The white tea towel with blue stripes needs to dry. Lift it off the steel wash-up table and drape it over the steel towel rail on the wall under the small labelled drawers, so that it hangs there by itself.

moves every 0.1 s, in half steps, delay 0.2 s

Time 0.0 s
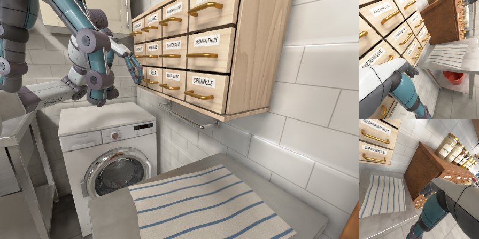C519 R462507302500600500597500477119t521486652i530630654m506630655e402486203 L440518428500600500402500521119t521514652i530370654m506370654e351539489

hold
L506510490500498500500
L515526476500494500500
L526546461502490500500
L538562449502488500500
L542570439502486500500
L541570438500486500500
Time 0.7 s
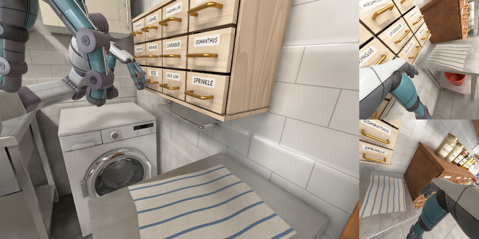C519 R461507302500600500597500477119t521486652i530630654m506630655e402486204 L446527420500600501401500515119t521514652i530370654m506370654e353539488

L541570438500486498500
L542572439502484498500
L542572439502484498500
L544570439502486500500
L543568437502486498500
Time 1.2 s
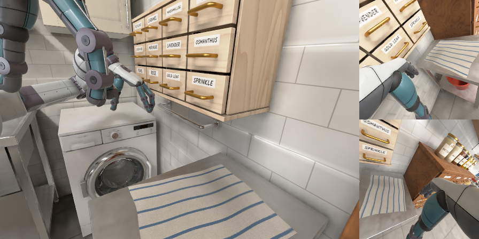C519 R461507302500600500597500477119t521486652i530630654m506630655e402486204 L457547403500600502400500500119t521514652i530370654m506370654e366537486

L545566437500486498500
L547562436500486498500
L551558435502486500500
L555552434502488500500
L557548432502488498500e590488455
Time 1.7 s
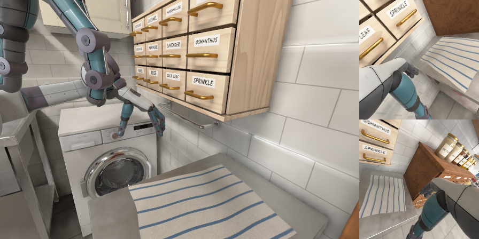C519 R461507302500600500597500477119t521486652i530630654m506630655e402486204 L470564386499600503401500487119t521514652i530370654m506370654e388536478

L557546432502488498500e587478450
L561540433502488498500e588484444
L562536431502488498500e589492437
L566534430502490498500e587500431
L568530430502490498500e582484426
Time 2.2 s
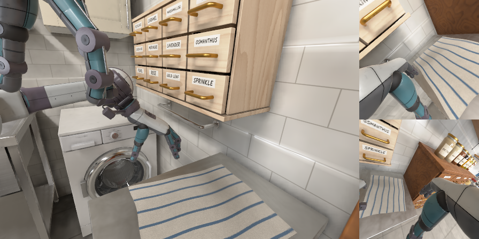C519 R461507302500600500597500477119t521486652i530630654m506630655e402486203 L486576367499600504403500475119t521514652i530370654m506370654e412533463

L566530430500490500500e576480426
L566526430500490498500e569486425
L563528433502490498500e567500422
L553526445502492498500e553504433
L533530464
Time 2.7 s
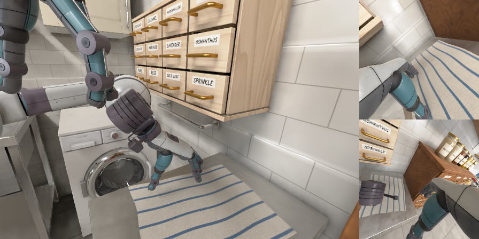C519 R462507302500600500597500477119t521486652i530630654m506630655e402486204 L504584348499600505406501466119t521514652i530370654m506370654e433530442

L518528482500498498500
L508526490
L505524493
L503518495
L502514498
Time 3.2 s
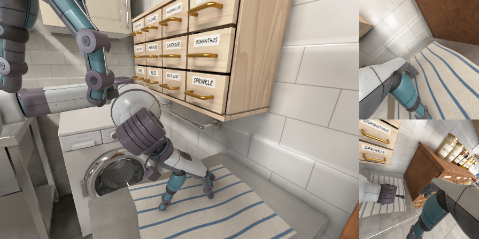C519 R461507302500600500597500477119t521486652i530630654m506630655e402486203 L509592342499600506407501464119t521514652i530370654m506370654e438532435

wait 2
Lt503498501m501501501
L500508502t502495501i500503501m501505500
L499502504t502494502i500505501m501506500
L498500502
Lt501493501i500505500m500506500
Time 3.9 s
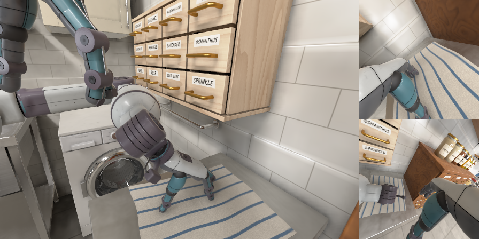C519 R461507302500600500597500477119t521486652i530630654m506630655e402486204 L509592342499600506407501464119t521514652i530372654m506372654e438532435

Lt500493501i500506500m500506500
L500502502t500493500i500505500m500506500
Lt500494500i500505500m500506500
Lt501494500i500505500m500506500
Lt501493500i500505500m500506500
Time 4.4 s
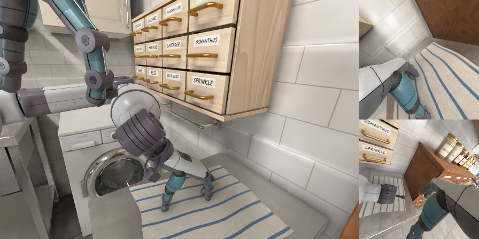C519 R461507302500600500597500477119t521486652i530630654m506630655e402486203 L509591342499600506407501464104t521506653i530381654m506382654e438532435

Lt500492500i500506500m500505500
Lt500492500i500506500m500505500
Lt500492500i500506500m500505500
Lt500492500i500506500m500505500
Lt500492500i500506500m500505500
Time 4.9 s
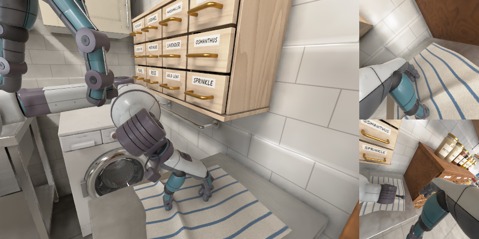C519 R461507302500600500597500477119t521486652i530630654m506630655e402486203 L509591342499600506407501464087t521497653i529389654m506390654e438532435

Lt501493501i500506500m500505500
Lt501493501i500506500m500505500
Li500506500m500505500
Li500505500m500505500
Lt500495500i500505500m500505500
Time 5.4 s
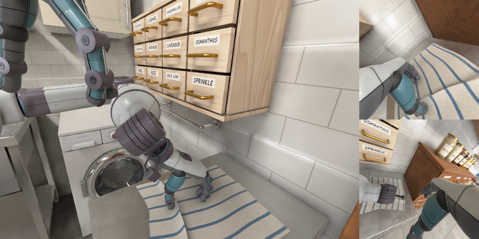C519 R461507302500600500597500477119t521486652i530630654m506630655e402486203 L509591342499600505407501464071t521489653i529397654m506398654e438532435

Li500505500m500505500
Lt500495500i501505500m500505500
Lt501495500i501505500m500505500
Lt501495500i500505500m500504500
Lt501495500i500505500m500504500
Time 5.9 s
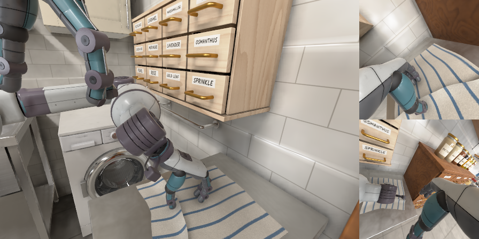C519 R461507302500600500597500477119t521486652i530630654m506630655e402486203 L509591342499600505407501464061t521486653i530404654m506406654e438532435

Lt501494500i500505500m500504500
Li500504500m500504500
Lt500494500i500504500m499504500
Lt500494500i500505500m499504500
Lt500494500m500504500
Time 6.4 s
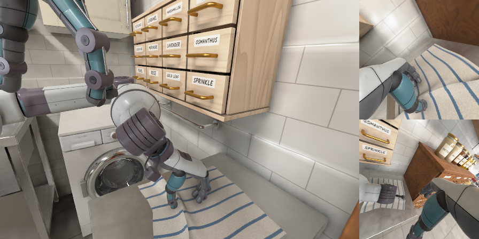C519 R461507302500600500597500477119t521486652i530630654m506630655e402486203 L509591342499600505407501464050t521482653i530410654m506413654e438532435

Lt500494500i500505500m500504500
Lt501494500i500505500m500504500
Lt501494500i500505500m500504500
Lt501493500i500505500m500504500
Lt500493500i500505500m500504500
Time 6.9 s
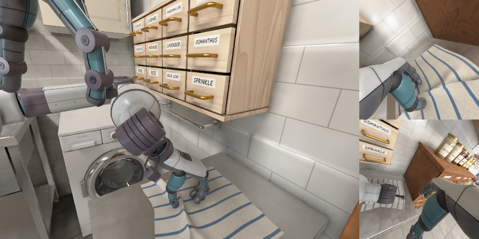C519 R461507302500600500597500477119t521486652i530630654m506630655e402486203 L509591342499600505407501464038t521476653i530416655m506419654e438532435

Lt500493500i500505500m500504500
L502506502t500492500i500506500m500505501
Lt501492499i500506499m500505500
Lt501492500i500506500m500505500
Lt501492500i500506500m500506500
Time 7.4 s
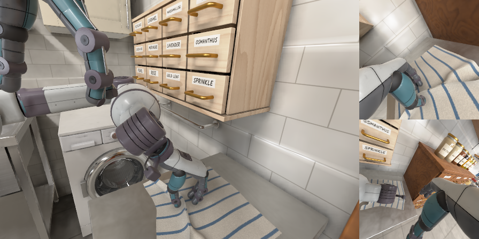C519 R461507302500600500597500477119t521486652i530630654m506630655e402486203 L509591342499600505407501464024t521470654i530424655m506426655e438531435

Lt501493500i500505500m500505500
Lt500491499i500506500m500506500
Lt500491499i500506500m500506500
Lt500491499i500507499m500505500
Lt501496499m500501500
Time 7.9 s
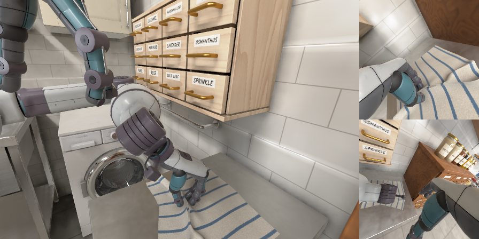C519 R461507302500600500597500477119t521486652i530630654m506630655e402486203 L509591342499600505407501464008t521462654i530432655m506435655e438531435

Lt502482495i499512496m501505497
Lt504468488i499520491m501510494
Lt506459482i499525488m501514493
hold
Lt507459482i502524488
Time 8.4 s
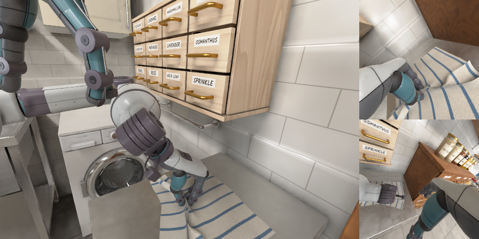C519 R461507302500600500597500477119t521486652i530630654m506630655e402486203 L509591342499600506407502464000t519459654i526438654m506437654e438531435

Li500525488
Lt507458482m504514493
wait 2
Li498526487
hold
L500502502502506500500
L500496502504514501500
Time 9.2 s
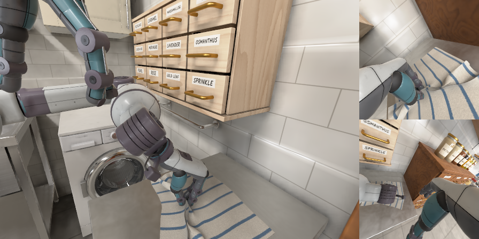C519 R461507302500600500597500477119t521486652i530630654m506630655e402486203 L509591342500600506407502464000t520459654i530438655m503438655e438531435

L500488502509520502500e494496510
L502478502513528501500e495490505
L502472502515532501500e492486510
L500468502515534501500e493484506
L500472502515534503500
